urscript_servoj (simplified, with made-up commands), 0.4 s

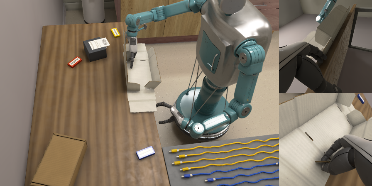R joints 63 33 -40 91 65 -91 -42, 564 -206 804, 6 -27 -96, 21 94 -25, 39, tips 11 46 121, 18 58 121, 6 142 110. L joints 12 21 5 86 117 -58 -130, 538 220 738, 78 -44 -45, 0 72 -70, 81, tips 15 1 125, 22 -95 125, 4 -95 125. Torso joints 189. Base. Camera 976 913 1940, -25 -57 -79, -94 33 6
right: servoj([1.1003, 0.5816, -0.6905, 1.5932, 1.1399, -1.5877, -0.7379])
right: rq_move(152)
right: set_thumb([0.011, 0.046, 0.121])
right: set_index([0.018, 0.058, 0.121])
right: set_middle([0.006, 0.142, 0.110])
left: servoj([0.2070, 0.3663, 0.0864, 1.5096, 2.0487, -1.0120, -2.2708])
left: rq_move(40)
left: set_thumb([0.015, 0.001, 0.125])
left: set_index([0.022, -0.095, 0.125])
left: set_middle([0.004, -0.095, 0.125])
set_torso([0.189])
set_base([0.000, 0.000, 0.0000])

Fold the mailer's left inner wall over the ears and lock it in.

right: servoj([1.1249, 0.5487, -0.7622, 1.5450, 1.0715, -1.6334, -0.7163])
right: rq_move(193)
right: set_thumb([0.021, 0.068, 0.111])
right: set_index([0.020, 0.039, 0.112])
right: set_middle([-0.005, 0.127, 0.120])
left: servoj([0.1797, 0.5533, -0.0258, 1.8491, 1.9084, -0.7131, -1.5863])
left: set_thumb([0.016, 0.001, 0.125])
set_torso([0.187])
set_base([0.000, 0.000, 0.0002])
